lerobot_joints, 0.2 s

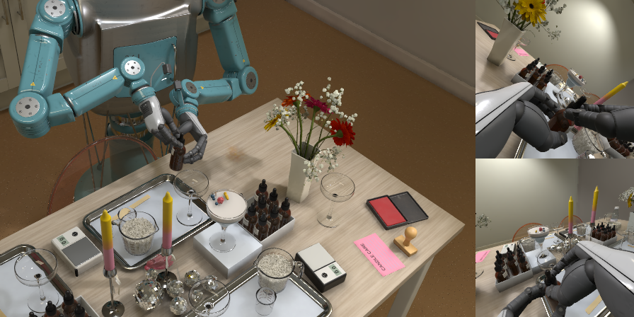R joints 75 33 -79 136 14 -97 137, 493 -42 924, 40 58 -71, 84 -55 2, 5, tips 9 33 123, 16 62 125, 7 45 63. L joints 30 18 -62 121 -33 -63 149, 493 -39 881, 55 -82 -16, -80 -57 18, 30, tips 11 -24 124, 22 -67 126, 5 -70 127. Torso joints 215. Camera 1614 -578 1987, -63 41 -67, 47 88 9
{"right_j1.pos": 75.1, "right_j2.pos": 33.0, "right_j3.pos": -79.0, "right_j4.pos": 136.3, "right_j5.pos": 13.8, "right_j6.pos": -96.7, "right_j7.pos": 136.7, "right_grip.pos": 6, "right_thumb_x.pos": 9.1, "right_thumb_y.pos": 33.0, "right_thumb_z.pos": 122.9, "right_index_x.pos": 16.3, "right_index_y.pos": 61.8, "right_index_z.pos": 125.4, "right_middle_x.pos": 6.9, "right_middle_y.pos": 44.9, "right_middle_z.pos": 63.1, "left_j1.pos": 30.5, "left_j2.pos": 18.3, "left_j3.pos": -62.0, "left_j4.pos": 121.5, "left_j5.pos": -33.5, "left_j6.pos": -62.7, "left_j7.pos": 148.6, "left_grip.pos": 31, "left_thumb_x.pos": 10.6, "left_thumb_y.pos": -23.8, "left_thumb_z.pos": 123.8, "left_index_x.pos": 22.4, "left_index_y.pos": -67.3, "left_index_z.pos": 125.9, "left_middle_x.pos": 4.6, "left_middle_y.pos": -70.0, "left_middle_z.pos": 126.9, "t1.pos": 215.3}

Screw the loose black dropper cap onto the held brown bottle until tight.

{"right_j1.pos": 75.2, "right_j2.pos": 32.7, "right_j3.pos": -79.2, "right_j4.pos": 136.0, "right_j5.pos": 13.2, "right_j6.pos": -97.5, "right_j7.pos": 136.8, "right_grip.pos": 0, "right_thumb_x.pos": 22.5, "right_thumb_y.pos": 69.2, "right_thumb_z.pos": 105.0, "right_index_x.pos": 23.6, "right_index_y.pos": 23.2, "right_index_z.pos": 103.1, "right_middle_x.pos": 6.9, "right_middle_y.pos": 45.1, "right_middle_z.pos": 63.0, "left_j1.pos": 30.2, "left_j2.pos": 18.2, "left_j3.pos": -62.0, "left_j4.pos": 121.6, "left_j5.pos": -33.7, "left_j6.pos": -63.2, "left_j7.pos": 148.7, "left_grip.pos": 16, "left_thumb_x.pos": 17.5, "left_thumb_y.pos": -52.4, "left_thumb_z.pos": 114.8, "left_index_x.pos": 20.3, "left_index_y.pos": -47.9, "left_index_z.pos": 119.1, "left_middle_x.pos": 4.7, "left_middle_y.pos": -56.3, "left_middle_z.pos": 121.5, "t1.pos": 215.3}
